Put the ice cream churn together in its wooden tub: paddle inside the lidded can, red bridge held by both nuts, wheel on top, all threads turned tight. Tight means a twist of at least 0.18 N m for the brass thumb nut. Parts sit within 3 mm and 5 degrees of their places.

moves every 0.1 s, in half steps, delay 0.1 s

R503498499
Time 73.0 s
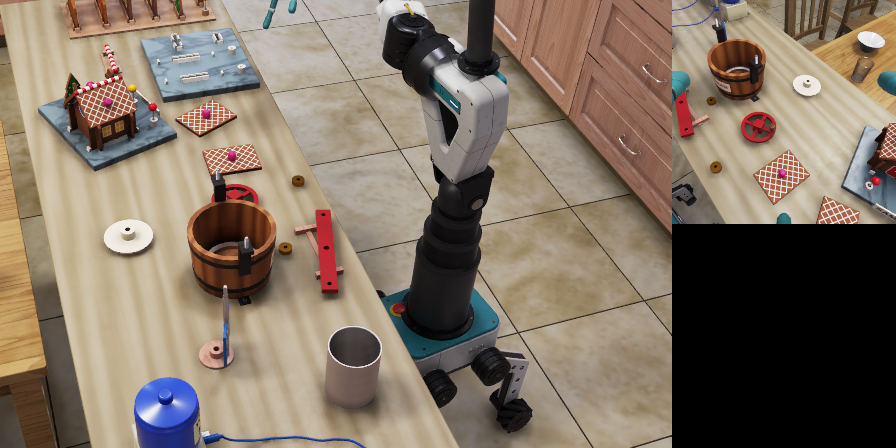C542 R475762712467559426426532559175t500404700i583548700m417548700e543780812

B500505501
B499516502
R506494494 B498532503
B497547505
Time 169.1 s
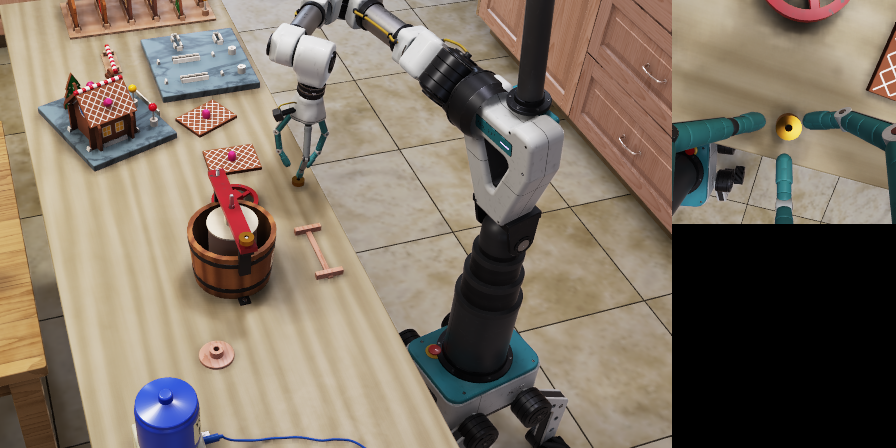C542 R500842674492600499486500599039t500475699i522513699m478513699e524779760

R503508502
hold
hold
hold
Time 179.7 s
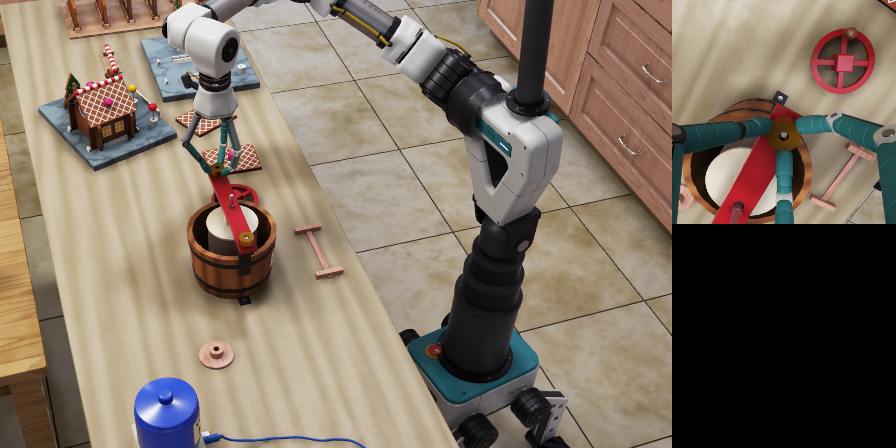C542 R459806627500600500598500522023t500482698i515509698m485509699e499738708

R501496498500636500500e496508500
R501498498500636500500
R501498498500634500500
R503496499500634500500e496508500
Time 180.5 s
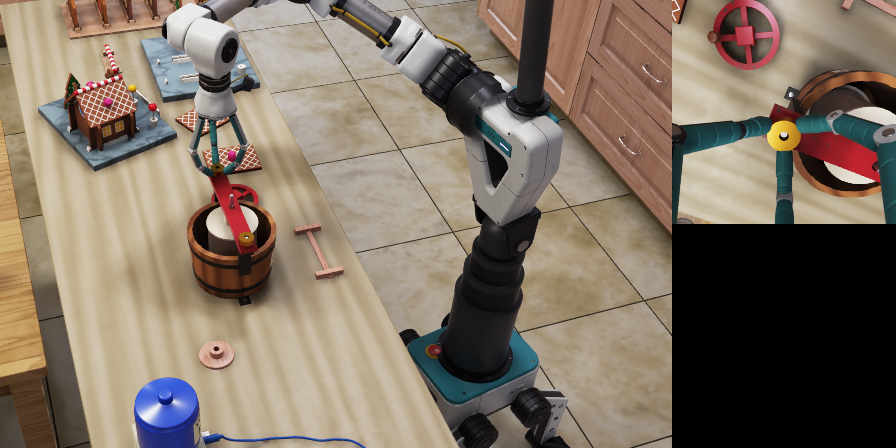C542 R459806627500600500514500401023t500482698i516509699m485509699e498738708

R503498499500528500500t500499500i501501500m499501500
R503498499500476500500t500498500i501501500m499501500
R503498499500424500500t500498500i501501500m498501500
R503498499500390500500i502501500e492516502
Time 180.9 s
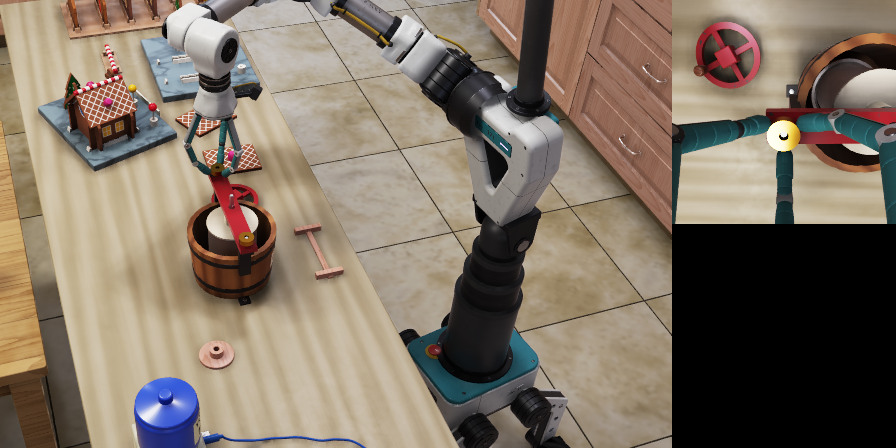C542 R459806627500600500487500401028t500480699i517510699m483510699e499738707

R503498499500370500500
R503496499502364501500m499501500
R504498500502364501500t500499500i501501500m498501500
R503496499500364500500t500498500i502501500
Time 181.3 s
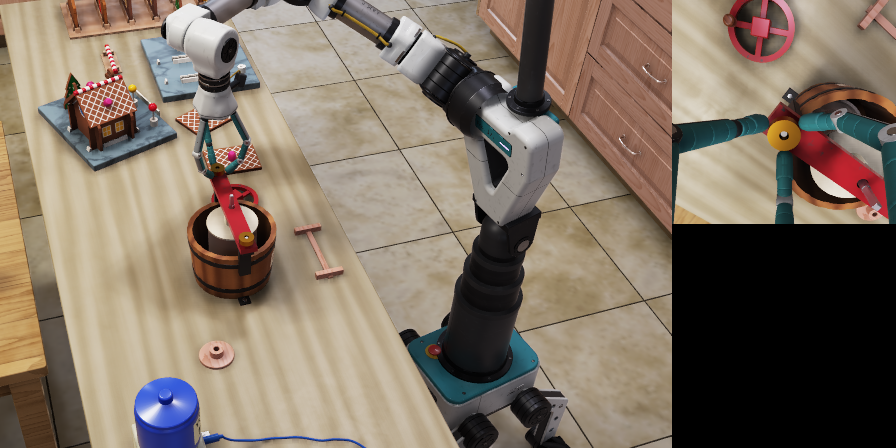C542 R459806627500600500556500417031t500478699i519511699m482511699e497740708

R504496500500364500500t500498501e492520505
R503496499500364500500m499500501
R504498498500364500500
R504498498500364500500m499500500e495514501
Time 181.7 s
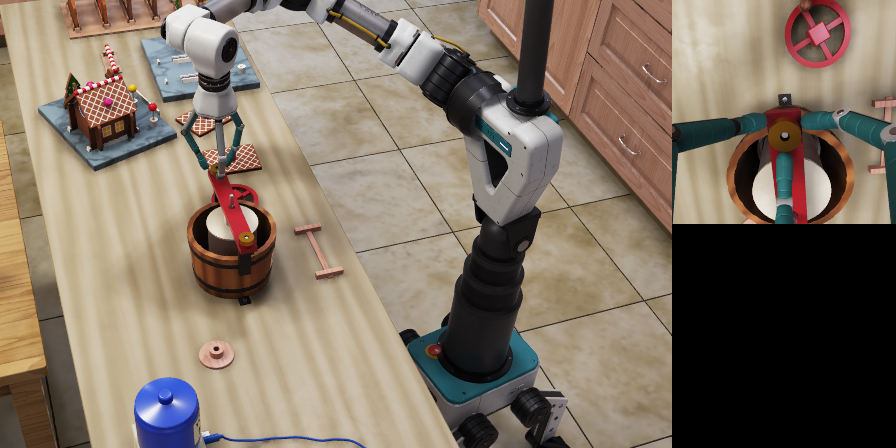C542 R459806627500600500599500485035t500476699i521512699m480512699e496744708

R503496499500364500500
R504496500499364502500
R504496500500364500500
R503498499500364500500
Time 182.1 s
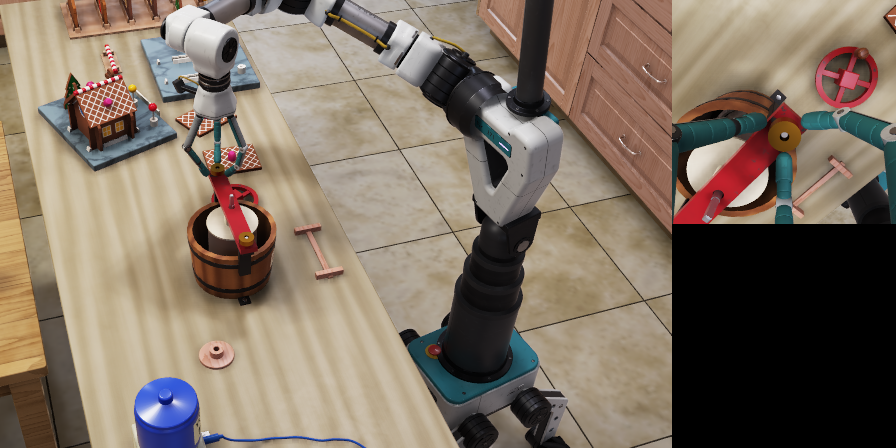C542 R459806627500600500577500563036t500476700i521512699m479512699e495746708

R503498499500364500500e494514499
R503498499500366500500
R503496499500366500500
R503496499500364500500
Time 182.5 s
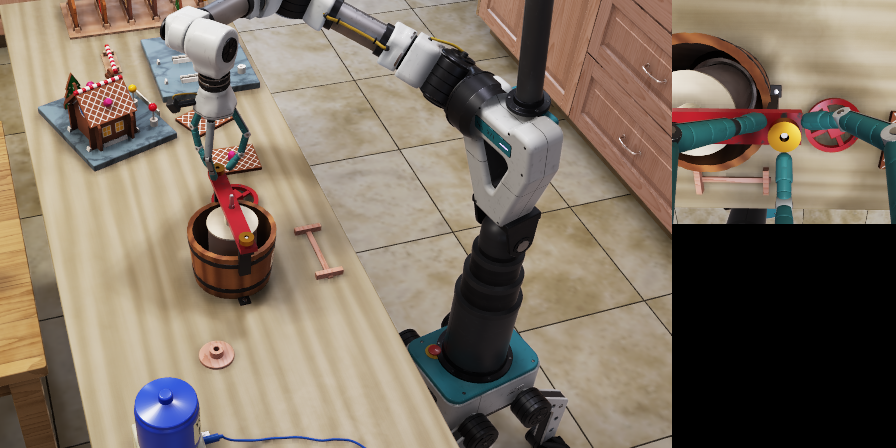C542 R459806627500600500505500600036t500476700i521512699m479512699e494748708

R503498499500364500500e495516501
R503498499500364500500
R504498500500364500500
R504496498500364500500e495512497
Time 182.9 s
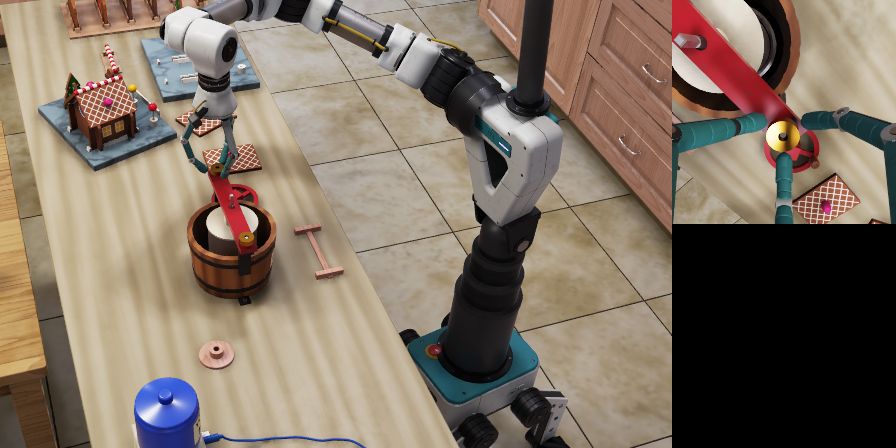C542 R459806627500600500430500571036t500476700i521512699m479512699e493751708

R503496499500364500500
R504496498500364500500
R503498499500364500500e496514500
R503498499500368500500t500503500i498499500m502499500
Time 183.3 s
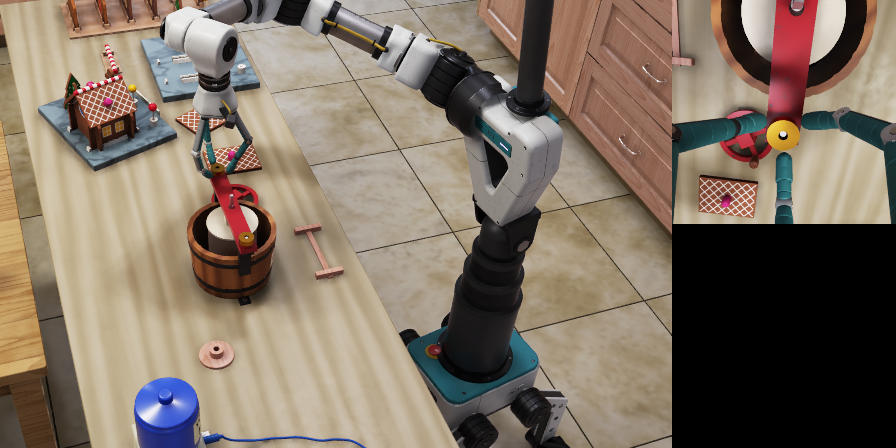C542 R459806627500600500400500496036t500476700i521512699m479512699e492753708

R503498499500388500500t500505500i494497500m507496500
R504496500500414500500t500505500i492496500m508495500
R503496499500450500500t500505500i497498500m504498500
Rt500503499i498498499m503499499
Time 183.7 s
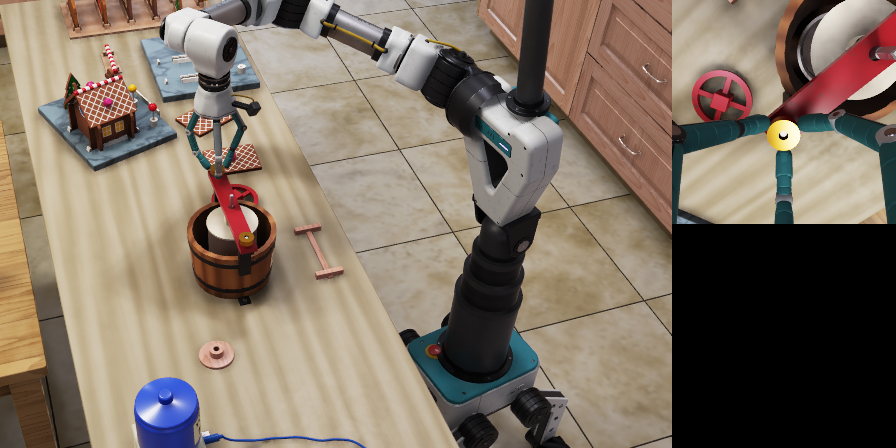C542 R459806627500600500427500432027t500480700i517510699m483509700e491755707

R504498498500494500500t500509497i490493496m511495496
R504498498t500514495i482488493m518490493e502496501
Rt500516494i480487492m521489492
hold
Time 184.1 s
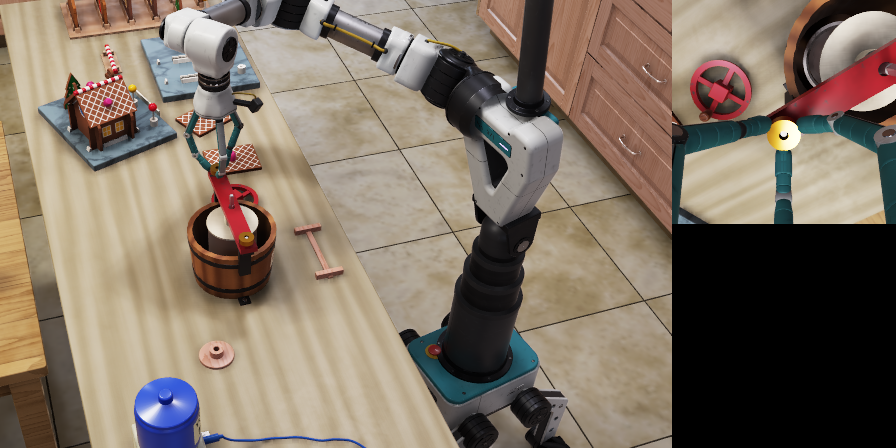C542 R459806627500600500434500425024t500482699i516510699m485508699e491755707

Rm520490492
R503496499500504500500
R503496499500522500500
R503496499500548500500
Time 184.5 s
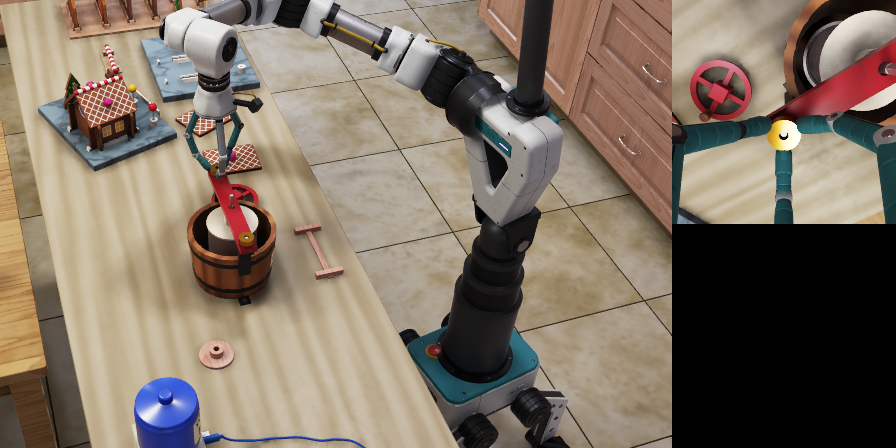C542 R459806627500600500433500426023t500482699i516509699m485509699e492754708

R504496498500582500500
R504496498500610500500
R504496498502628501500e503492502
R504496498502634501500
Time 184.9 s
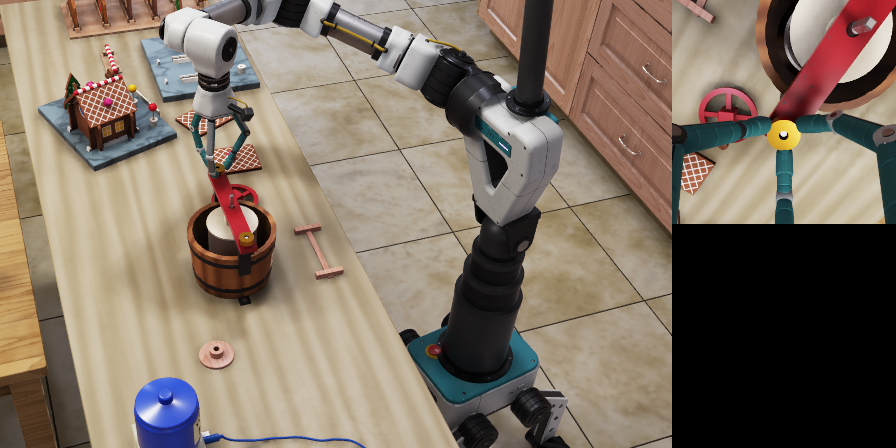C542 R459806628501600500405500469023t500482699i516509699m485509699e492754708

R504496498500636500500
R504496498500636500500e504492505
R503496499500636500500
R502496497500636500500
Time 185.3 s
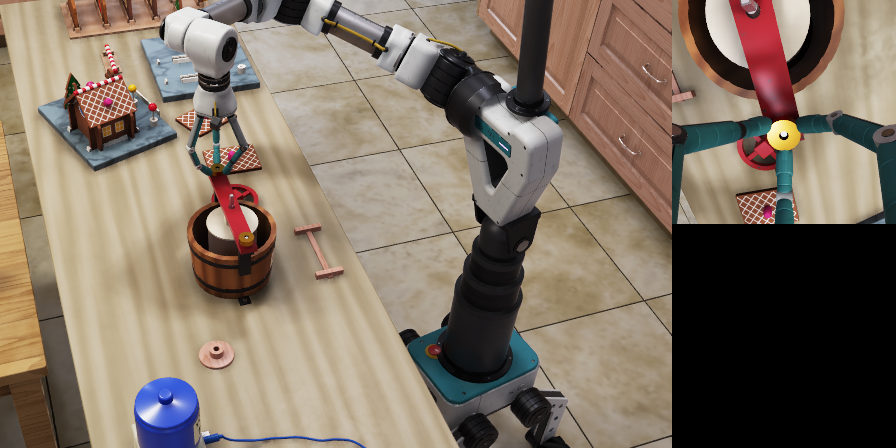C542 R459806628501600500413501549023t500482699i516509699m485509699e492752708

R501496498499636502500e505488503
R501496498499636502500
R503496499500636500500
R501496498500636500500
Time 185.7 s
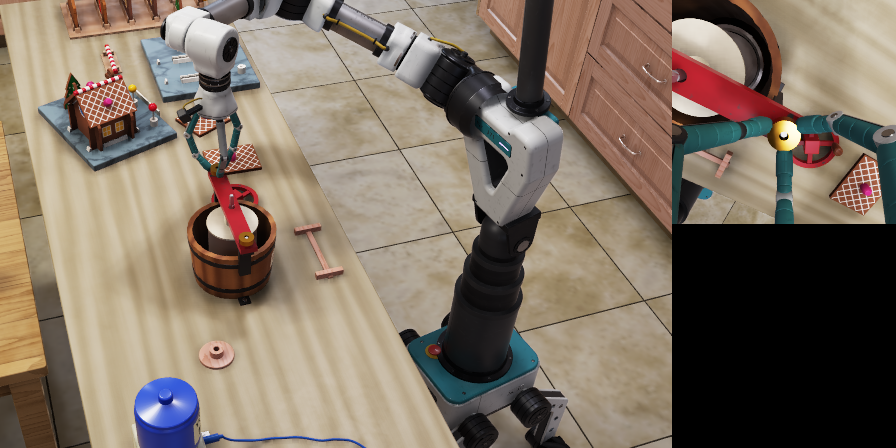C542 R459806627500600500477500597023t500482698i515509699m485509699e493749708

R501496498500636500500e504488500
R501496498502634501500
R503496499502634501500
R503496499500636500500
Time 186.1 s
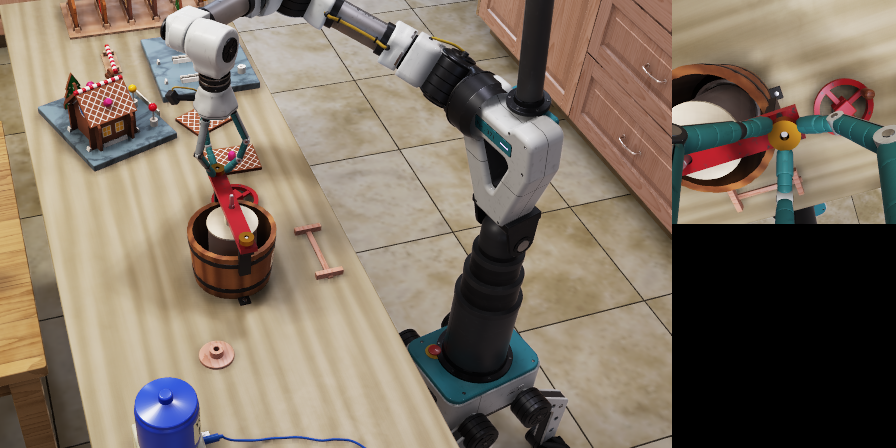C542 R459806627500600500556500583023t500483698i516509699m485510699e494747708

R503496499499636502500t500514496i480487492m520488492e505490503
R503496499499636502500
R503496499502636501500e507484500
R503498499500636500500
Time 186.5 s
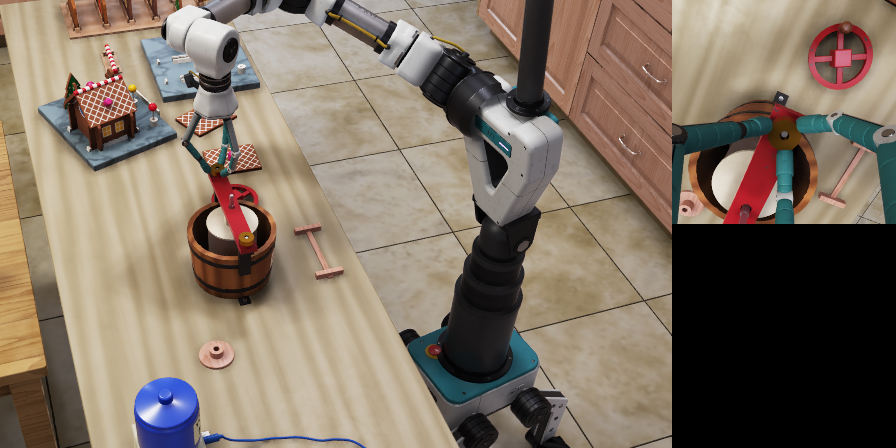C542 R459806627500600500599500514023t500482699i516509699m486509699e495745708

R502496501500636500500
R502498501500636500500e507484500
R503496499500636500500
R503496499500636500500
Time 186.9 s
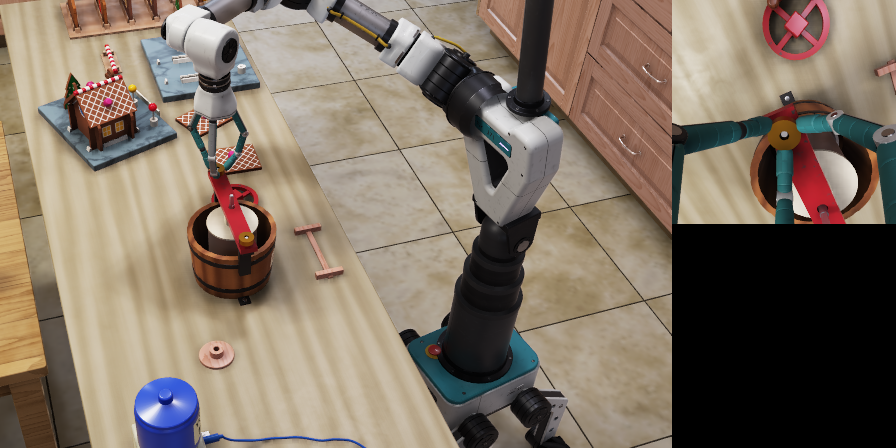C542 R459807627500600500577500436023t500482699i516509699m486509699e496742708

R503498499500636500500
R503498499500632500500t500511497i484491494m514491494e506486497
R503496499502612501500t500504499i494497498m505497498
R504496500502580501500t500499500i500501500m499500500
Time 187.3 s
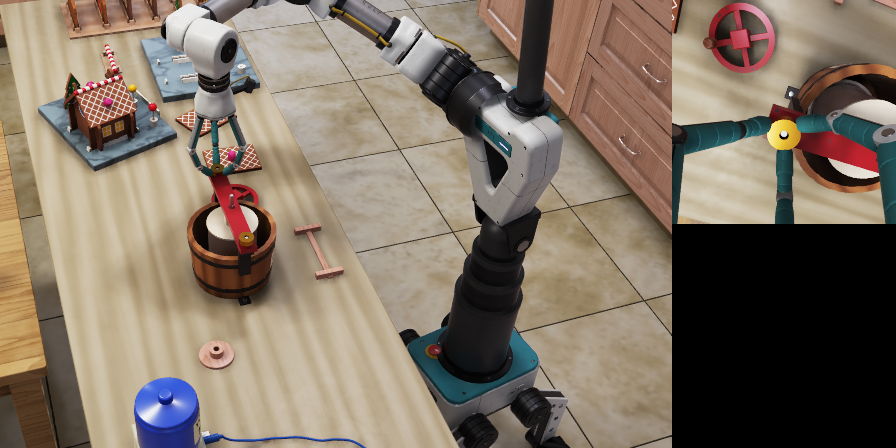C542 R459807627500600500506500400023t500482699i516509699m486509699e498739708

R503496499500528500500t500499500i501501500m499501500
R503498499500476500500t500498500i501501500m499501500
R503498499500424500500t500498500i502501500m498501500
R503498499500390500500t500497500i503501500m498501500e491520504
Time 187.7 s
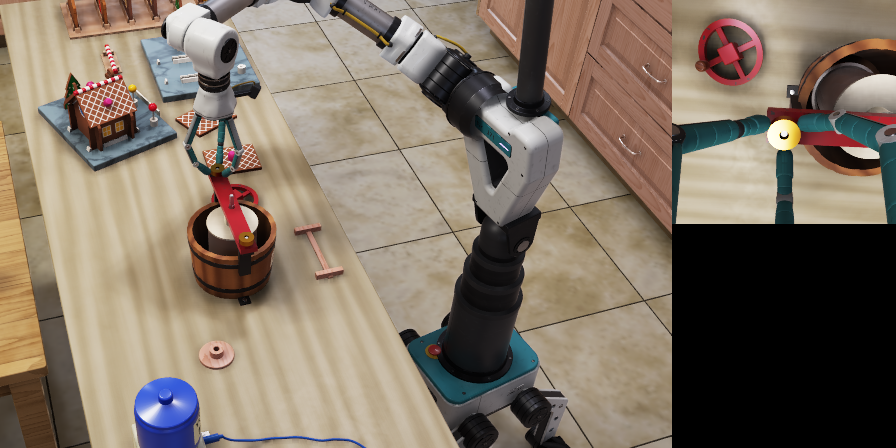C542 R459806627500600500494500400028t500479699i518510699m484510699e499738707

R504498500500370500500t500499500i502501500m498501500
R504496500500366500500t500499500m497501500
R504498498500364500500t500499500i501501500e492518502
R503498499500364500500
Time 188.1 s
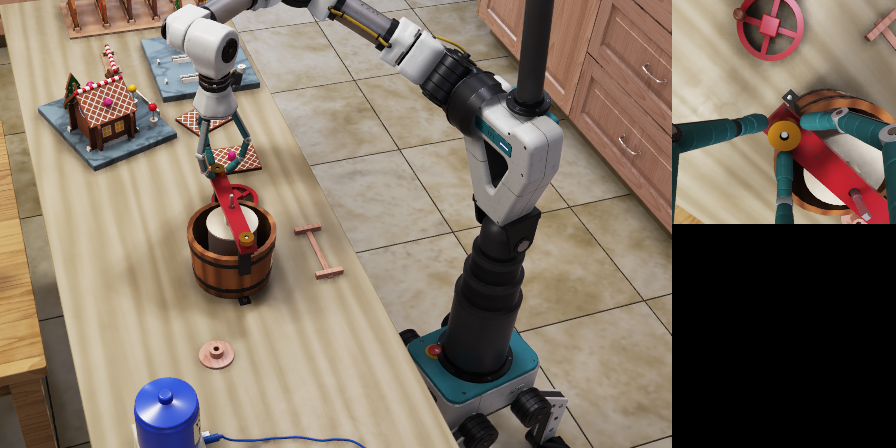C542 R459806627500600500565500424033t500477699i520511699m481512699e497741708

R503498499500364500500t500499500
R503496499500364500500m499500500
R503496499500364500500e494518503
R503498499500364500500
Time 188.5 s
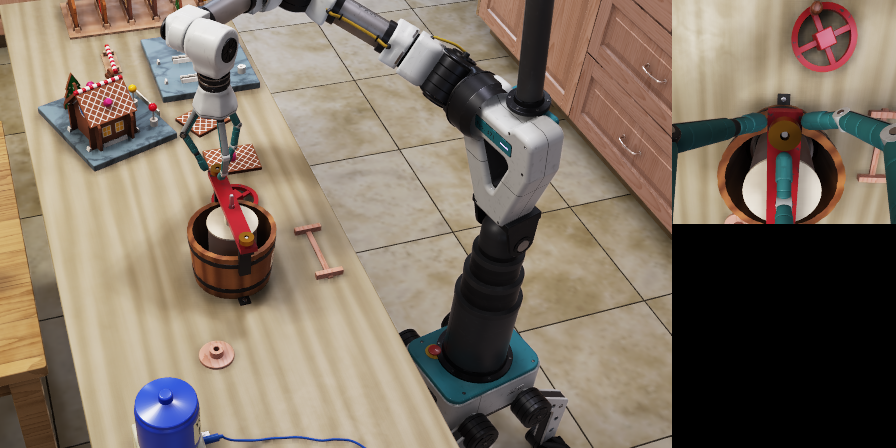C542 R459807627500600500600500497036t500476699i521512699m479512699e496744708

R505498499499364502500
R505498499500364500500e494518503
R503498499500364500500
R503496499500364500500
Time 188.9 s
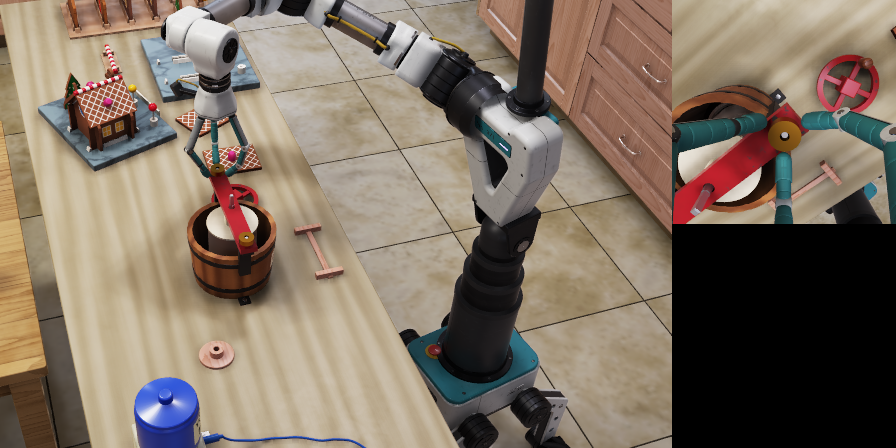C542 R459807627500600500569500572036t500476699i521512699m479512699e495747708

R503498499500364500500e494514499
R503496499500364500500
R503496499500364500500
R503498499500364500500
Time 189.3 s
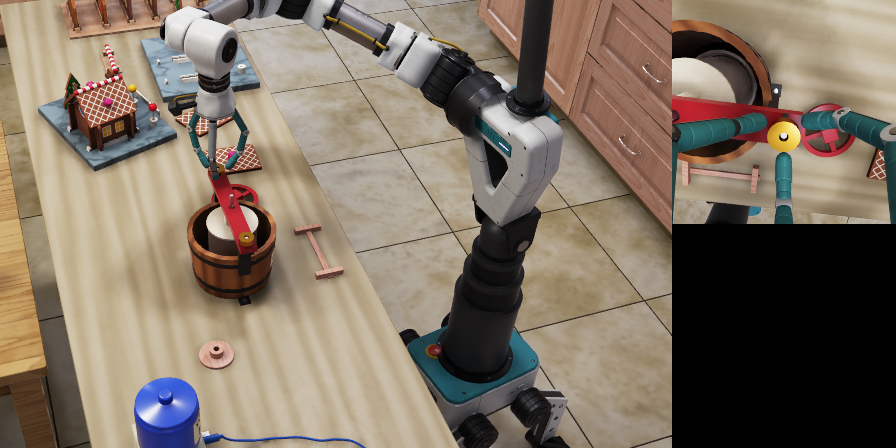C542 R459806627500600500493500600036t500476699i521512699m479512699e494749708

R503498499500364500500e497514505
R503498499500364500500
R504496500500364500500
R503498499500364500500
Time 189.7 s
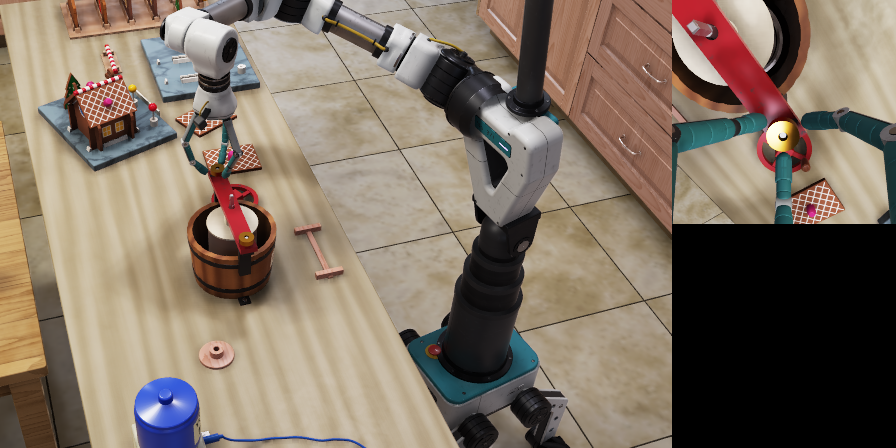C542 R459806627500600500422500562036t500476699i521512699m479512699e493751708

R503498499500364500500e496512500
R504498498500364500500
R504496498500364500500
R504496498500368500500t500502500i498499500m502499500
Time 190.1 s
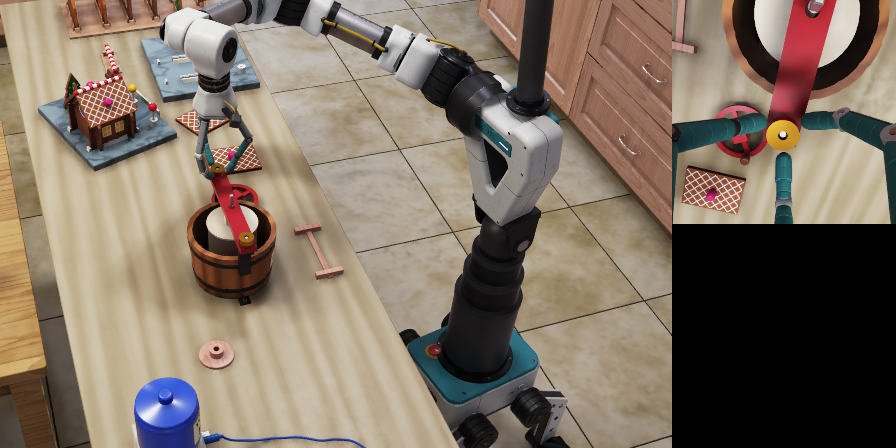C542 R459806627500600500401500484036t500476699i521512699m479512699e492753708

R503498499500388500500t500507500i493496500m507496500e499506502
R504498500500416500500t500501500i498499500m502499500
R504496500500450500500t500506498i492495497m508495497
Rt500511496i486491494m514492494
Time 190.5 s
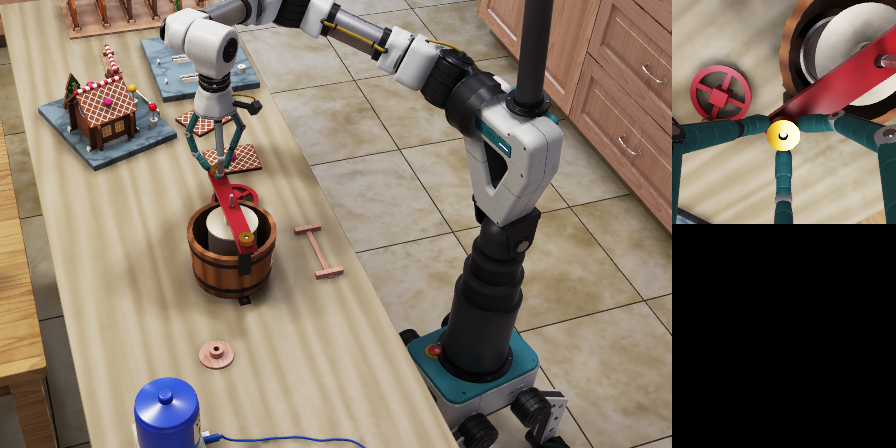C542 R459807627500600500431500428028t500479699i517510699m482510699e492754708

Rt500515495i481489492m519489492
Ri482490493m518491494
Rm517491494
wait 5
R503494499500522500500
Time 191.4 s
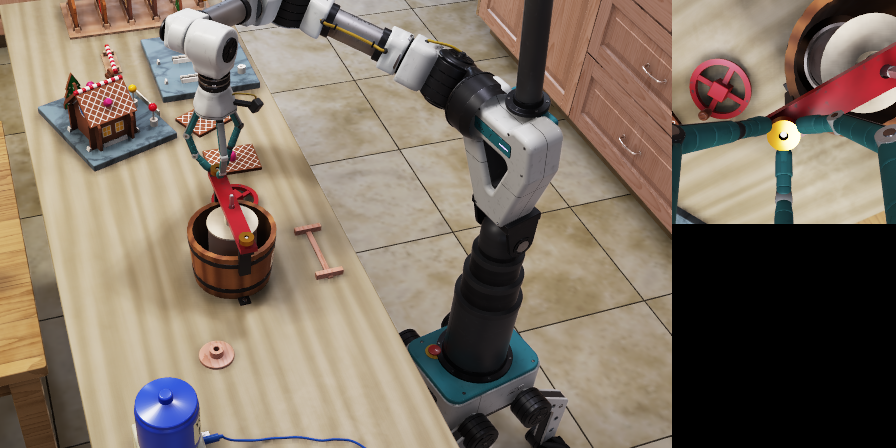C542 R459807627500600500435500424023t500482698i516509698m485509698e492754708

R503494499500548500500
R504496500500584500500
R505496499500612500500
R505496499500628500500e503490502
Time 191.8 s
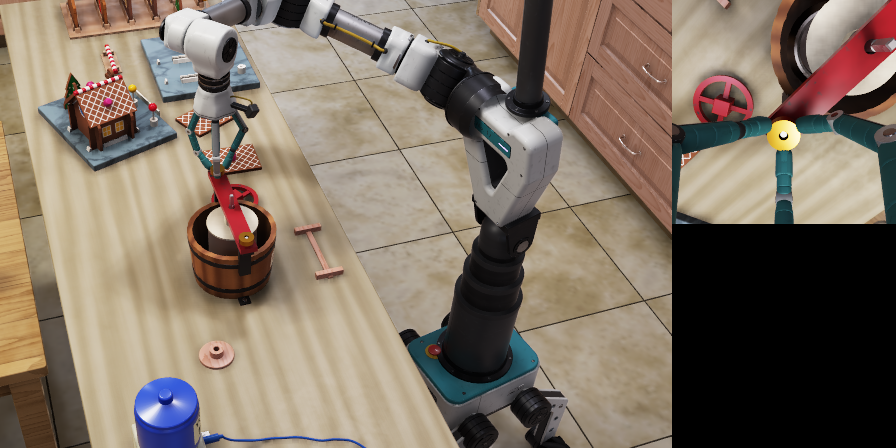C542 R459807627500600500414500450023t500482698i516509698m485509698e492754708

R504496498500634500500
R504494498502636501500
R503496499500636500500
R503496499500636500500e503492502
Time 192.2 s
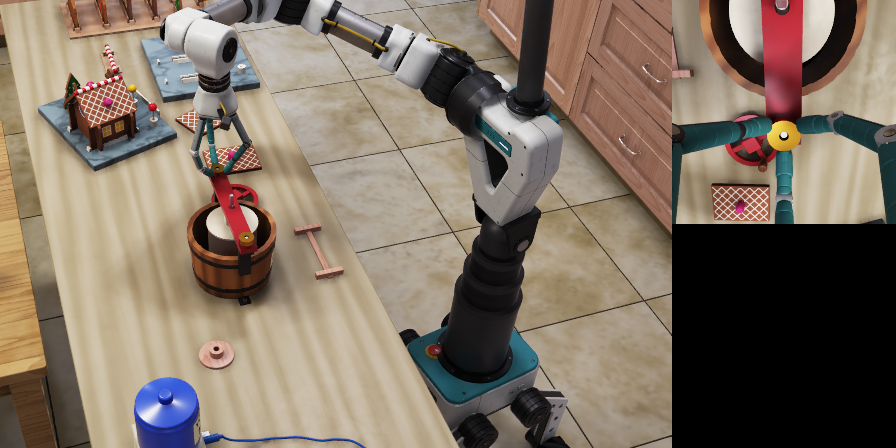C542 R459807627500600500404500528023t500482698i515509698m485509698e492752708

R503496499500636500500
R504496498500636500500
R504496498500636500500e503492502
R503496499499636502500m517489493
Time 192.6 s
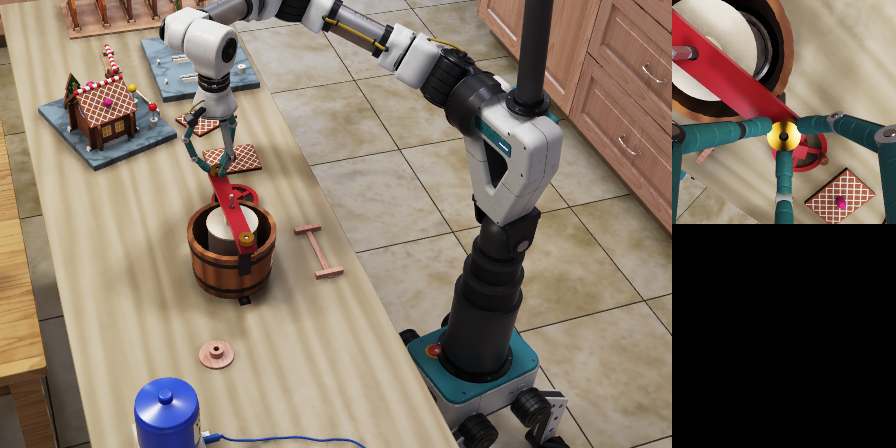C542 R459807627501600500456500590023t500482698i515510698m484509698e493751708

R503496499502636501500
R503496499502636501500e504488498
R504496498500636500500
R503496499499636502500
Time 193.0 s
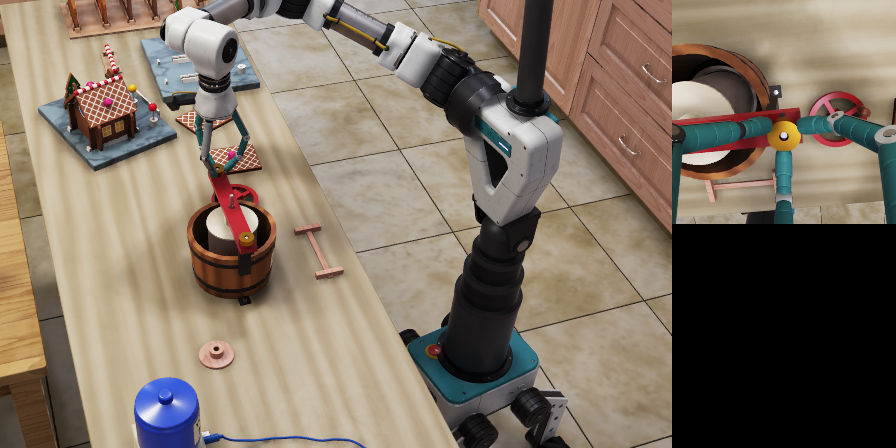C542 R459807627500600500537500593023t500482698i515510698m484509698e494748708

R503496499499636502500e504488500
R503496499500636500500
R504496498500636500500
R503496499500636500500e505486499
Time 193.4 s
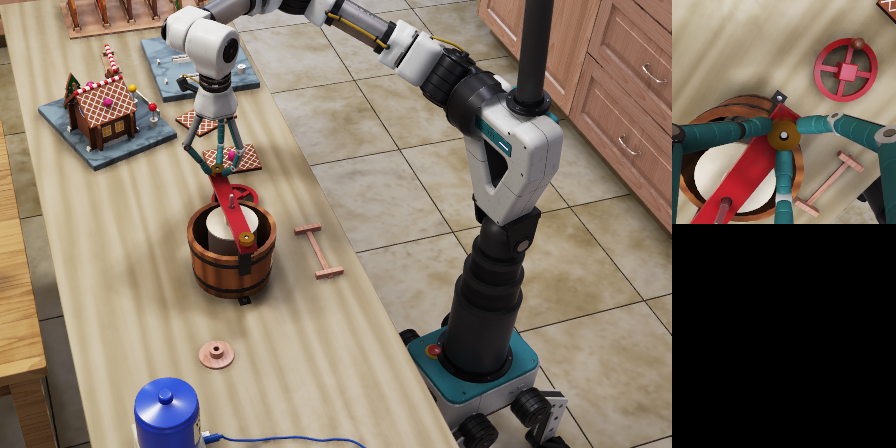C542 R459807627500600500594500535023t500482698i515509698m484509698e495746708

R503496499500636500500
R503496499500636500500
R503496499500636500500e506484497
R503496499500636500500
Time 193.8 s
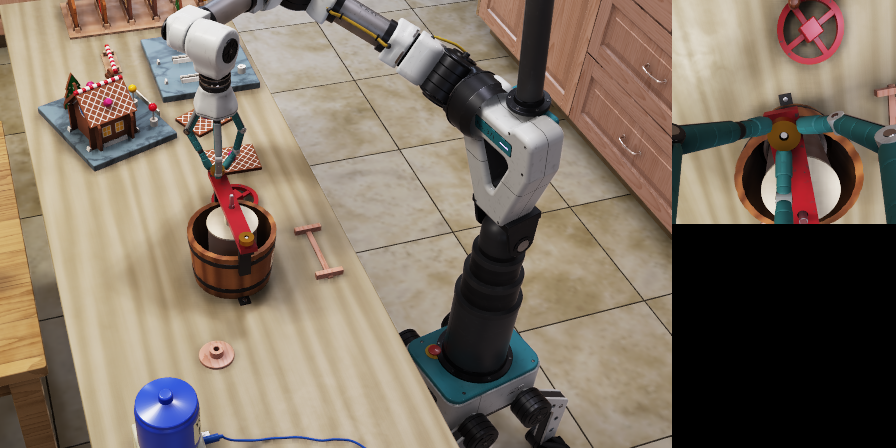C542 R459807627500600500589500455023t500482698i515509698m484509698e496743708

R503496499500636500500
R503496499500636500500
R503496499500632500500t500509497i486493495m513493495
R503496499500612500500t500503500i495497499m505497499e508482495
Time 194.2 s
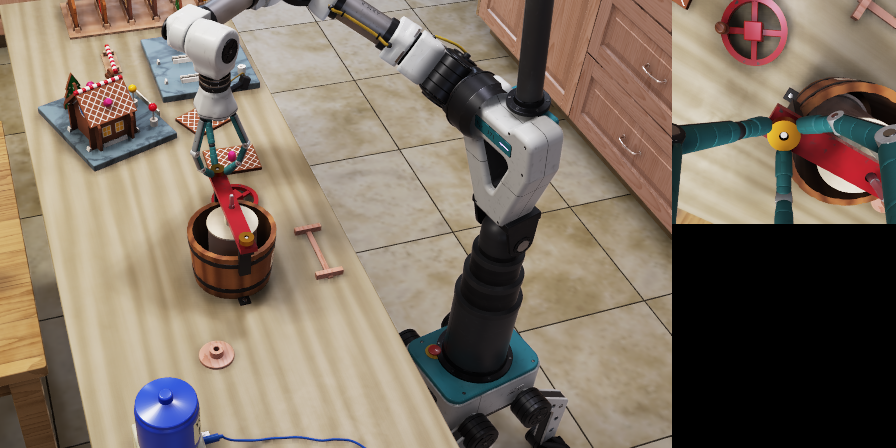C542 R459807627500600500526500404023t500482698i516509698m485509698e498740708

R503496499500582500500t500499500i501500500m499500500
R503496499500530500500t500499500i501501500m499501500
R503498499500480500500t500499500i501501500m498501500
R503496499500428500500
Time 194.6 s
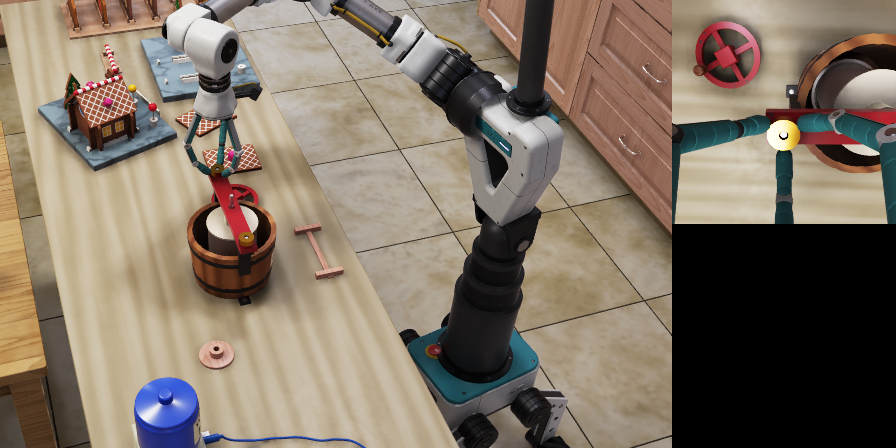C542 R459807627500600500485500401028t500480698i518510699m483510699e499737707

R503496499500396500500t500499500
R504498500502378501500
R504498500502374501500
R503498499500372500500t500501500e492518502
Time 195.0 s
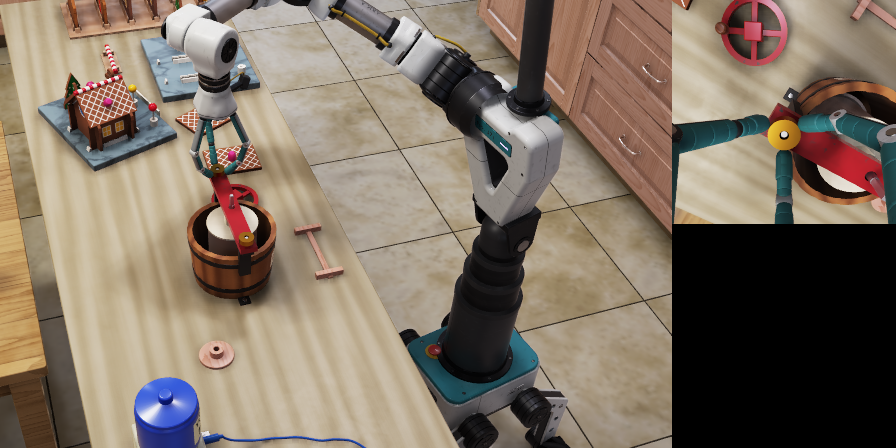C542 R459807627500600500545500411029t500479698i518511699m482510699e497740708

R503496499500372500500t500499500i501501500m498501500
R503498499500372500500i502501500
R505498499500372500500
R504498498500372500500t500498501i502501501m499501501e494518503
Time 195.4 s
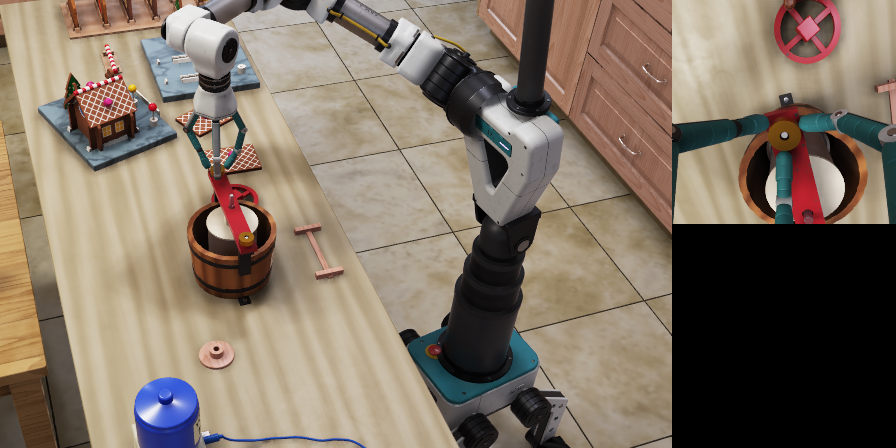C542 R459807627500600500595500468032t500478698i519511699m481511699e496743708

R503498499500372500500m499501501
R503496499500372500500
R504496500500372500500m499500500
R503498499499372502500e495514504
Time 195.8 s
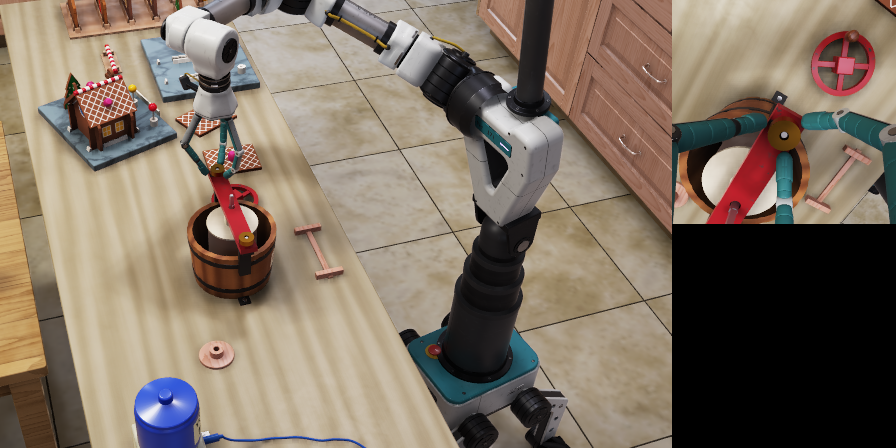C542 R459807627500600500589500545035t500476699i521512700m479512700e495746708

R503498499499372502500
R503498499500372500500
R504498500500372500500
R503496499500372500500e495516501
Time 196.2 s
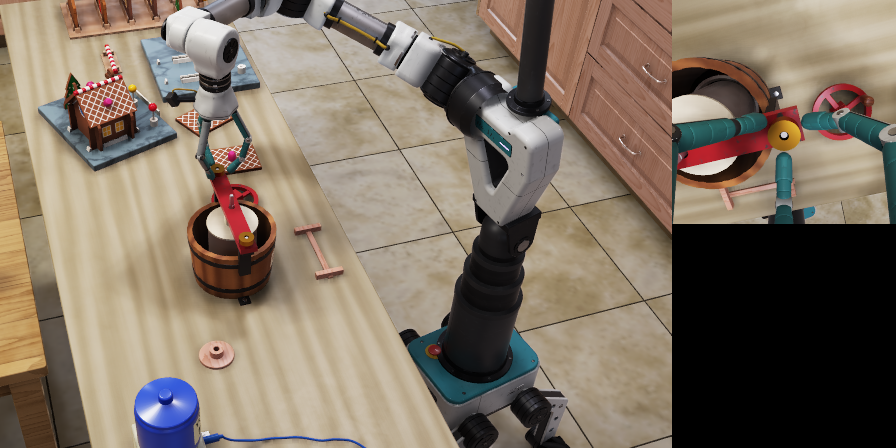C542 R459807627500600500532500595036t500476699i521512700m479512700e494748708

R504496500500372500500
R504496498500370500500
R504498498500370500500t500499500e496512500
R503498499500372500500
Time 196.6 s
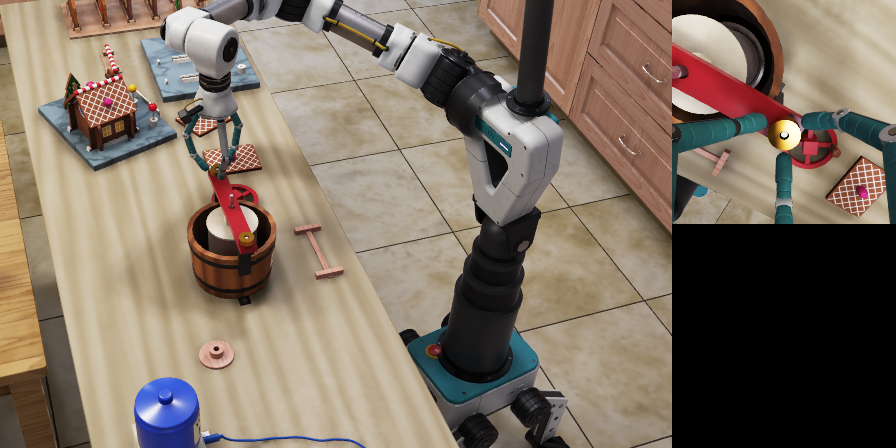C542 R459807627500600500455500589036t500476699i521512700m479512700e493750708

R503496499500372500500
R503496499500372500500
R503498499500372500500e497508498
R503498499500372500500
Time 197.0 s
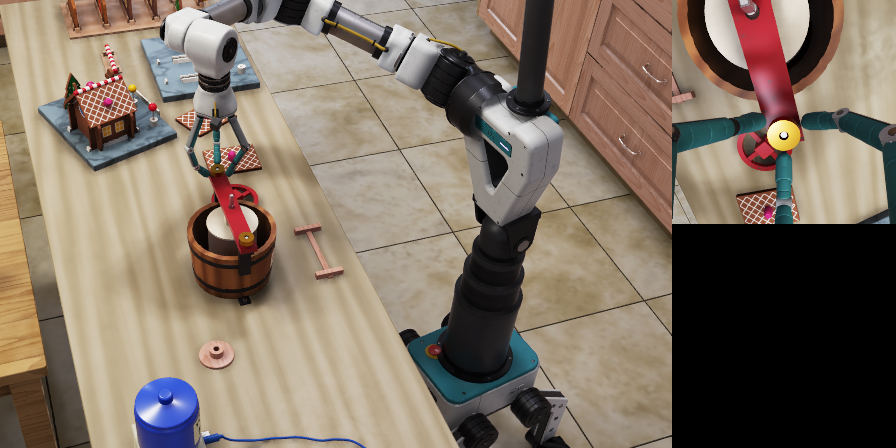C542 R459807627500600500405500531036t500475699i521512700m479512700e492752708

R503496499500376500500t500502500i497498500m503499500
R504498498500394500500t500508500i495497500m504498500
R503498499500420500500t500510500i495497500m504497500
R504498500500452500500t500505500i495497500m504497500
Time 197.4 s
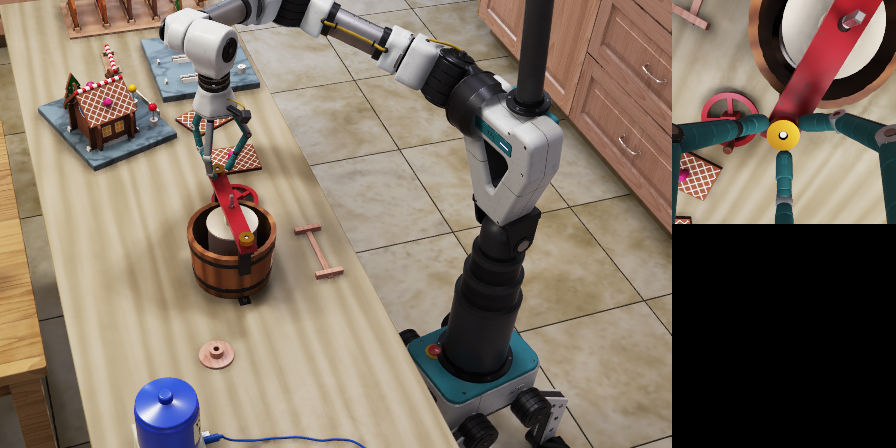C542 R459807627500600500408500462028t500480700i517510700m482511700e492754708

Rt500498500i496497500m504497500
Rt500504499i495496498m504498499
Rt500512497i488492495m511494496
Rt500515496i484490493m515492494
Rt500513496
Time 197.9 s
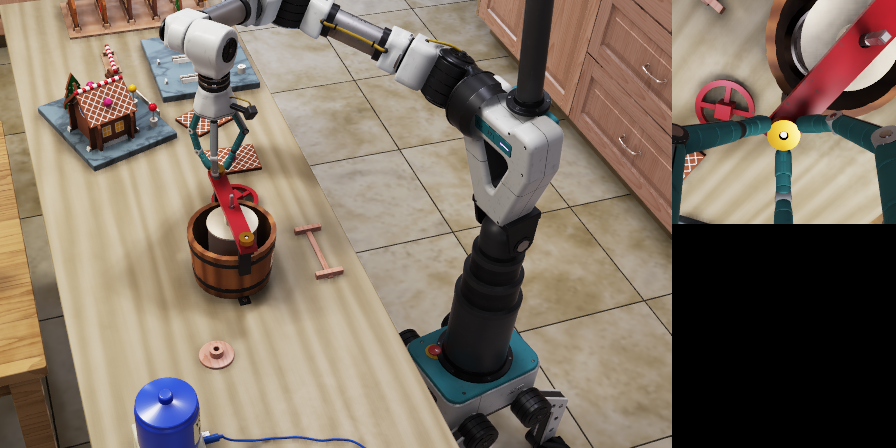C542 R459807627501600500414501448024t500482700i515510700m484509700e492754708

hold
R503496499500512500500t500518493i478487490m521488491
R503496499500534500500t500520493i475485489m524486490
R501496498500566500500i474485488m525486489e502496501
R501496498499598502500t500520493i473484488m525485489
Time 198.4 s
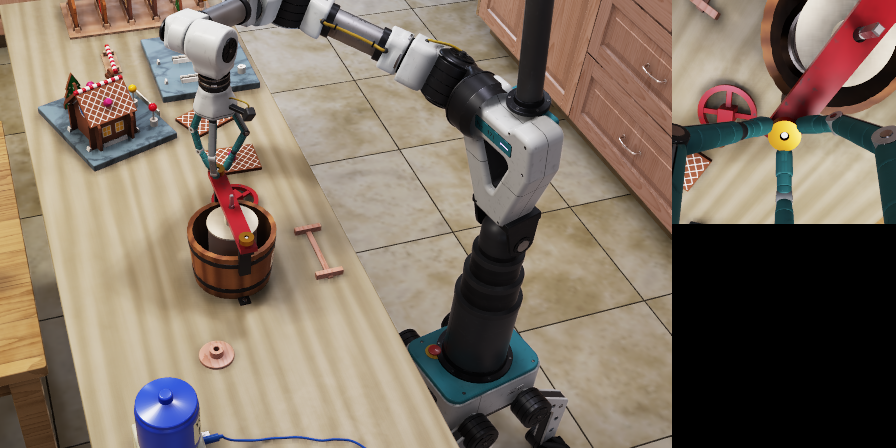C542 R459807628501600500409501459022t500483699i515509700m485509699e492754708

R501496498501620503500t500521492i472484487m526485488
R503496499502632501500t500524491i469483486m529483487e503492502
R503496499500636500500t500526490i467482484m531482485
R503496499500638500500e506488506
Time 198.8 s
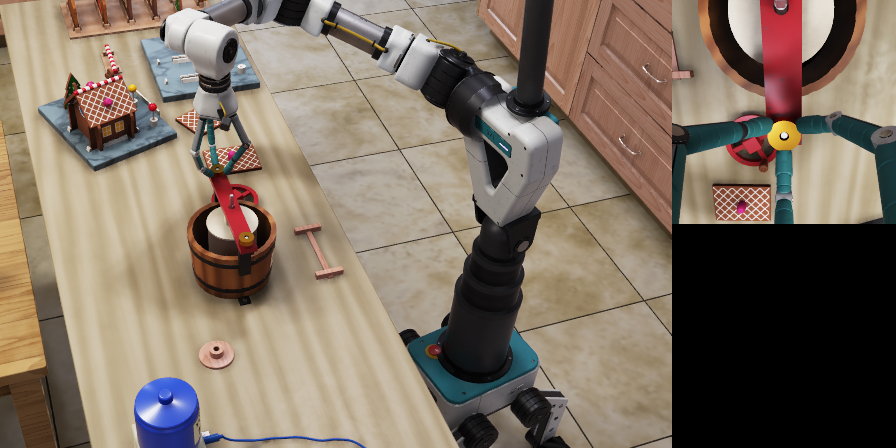C542 R459807627500600500404500529022t500483699i515509699m485509699e492753708

R503496499499636502500i467481484m532482485
R503496499500636500500
R503496499500636500500e504488500
R503496499500638500500
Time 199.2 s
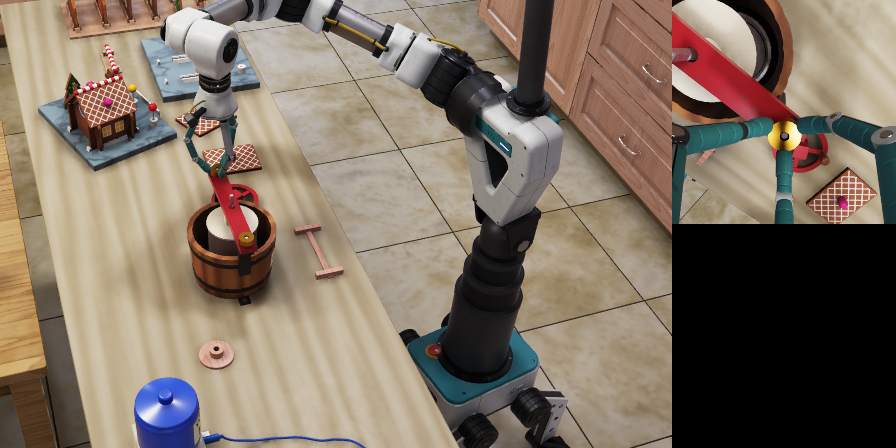C542 R459807627500600500458500591022t500483699i515510699m485509699e493751708

R503496499502632501500
R503496499500624500500
R503496499500608500500
R503496499500590500500e503492499
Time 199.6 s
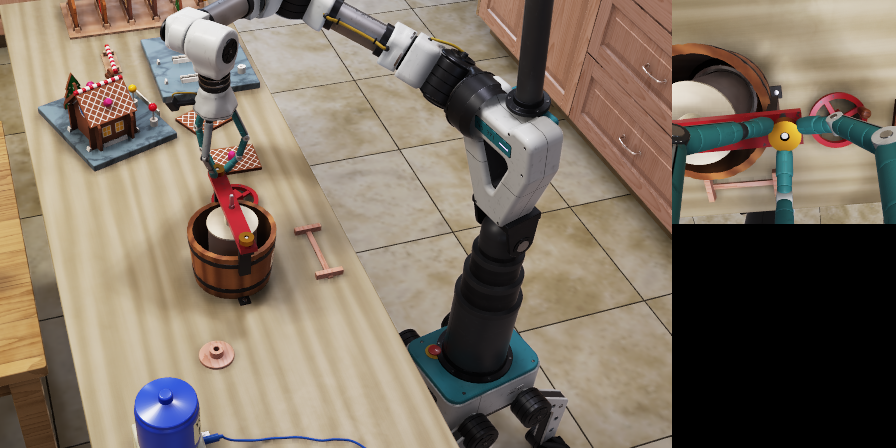C542 R459807627500600500535500594022t500484699i515510699m485509699e494749708

R503496499500574500500
R503496499500566500500
R504496500500562500500i466482484
R504496500502562501500
